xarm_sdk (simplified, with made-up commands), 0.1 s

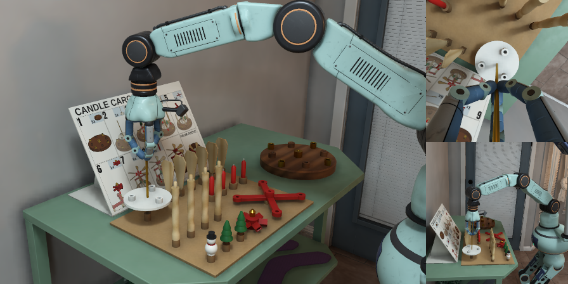R 581 261 1008, 0 0 -100, 1 100 0, 1, tips 0 -9 146, 7 4 146, -7 4 146. Base. Camera -200 1002 1436, 58 -74 -35, -79 -62 2
arm.set_servo_cartesian([580.7, 260.8, 1008.3, 180.0, 0.2, 179.5])
arm.set_gripper_position(5)
arm.move_thumb(0.0, -9.0, 145.8)
arm.move_index(7.1, 4.0, 146.0)
arm.move_middle(-7.0, 4.1, 146.1)
base.move(0.0, 0.0, 0.0)

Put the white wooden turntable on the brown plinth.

arm.set_servo_cartesian([576.7, 239.3, 1058.3, 180.0, 0.1, 179.5])
arm.set_gripper_position(0)
arm.move_thumb(0.0, -0.2, 140.8)
arm.move_index(-4.1, -2.6, 138.5)
arm.move_middle(3.9, -2.1, 139.1)
